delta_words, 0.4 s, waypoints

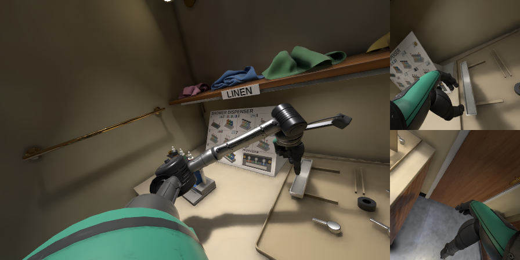R 372 345 -166, 0 100 0, 91 0 41, 96, tips 15 -12 123, 21 106 124, 4 106 125, -13 107 122, -28 104 102. L 250 328 434, 0 100 0, -42 0 -91, 45, tips 15 -17 124, 24 -76 125, 6 -76 125, -10 -40 66, -22 -39 59. Base. Head 67 9. Camera 439, -8 27 96, 96 27 0

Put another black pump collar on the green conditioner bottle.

R right 0 tipaway 0 L right 119 down 56 near 101 cw 4 open 1t500501500i500500500m500500500r500500500l501499499 B500500500 E500500
